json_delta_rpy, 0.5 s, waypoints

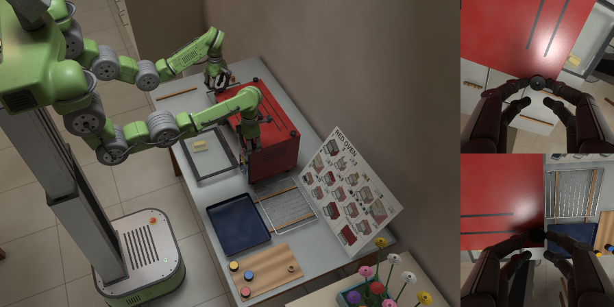R 597 -203 258, 0 0 -100, -2 -100 0, 23, tips 18 -18 147, 18 21 147, -18 18 147, -18 -18 147. L 609 171 258, 0 0 -100, -94 -34 0, 24, tips 18 20 146, 18 -20 146, -18 -18 147, -18 18 147. Base. Camera 197 -1133 1442, 21 60 -77, 93 -37 -5

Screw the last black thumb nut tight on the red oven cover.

{"right": {"position": {"x": 10.5, "y": 15.2, "z": 0.0}, "rotation": {"roll": 0.0, "pitch": -0.3, "yaw": -60.3}, "grip": 0.03, "thumb": {"thumb_x": -0.1, "thumb_y": 14.0, "thumb_z": -6.7}, "index": {"index_x": 0.0, "index_y": -21.6, "index_z": -9.8}, "middle": {"middle_x": 0.0, "middle_y": -18.5, "middle_z": -7.8}, "ring": {"ring_x": 0.0, "ring_y": 19.6, "ring_z": -8.8}}, "left": {"position": {"x": 18.2, "y": -3.0, "z": 0.0}, "rotation": {"roll": 0.0, "pitch": -0.3, "yaw": -60.3}, "grip": 0.03, "thumb": {"thumb_x": 0.1, "thumb_y": -16.2, "thumb_z": -7.0}, "index": {"index_x": 0.0, "index_y": 23.8, "index_z": -9.9}, "middle": {"middle_x": 0.0, "middle_y": 23.0, "middle_z": -10.5}, "ring": {"ring_x": 0.0, "ring_y": -24.0, "ring_z": -10.6}}, "base": {"forward": 0.1, "left": 0.1, "turn_left": 0.0}}
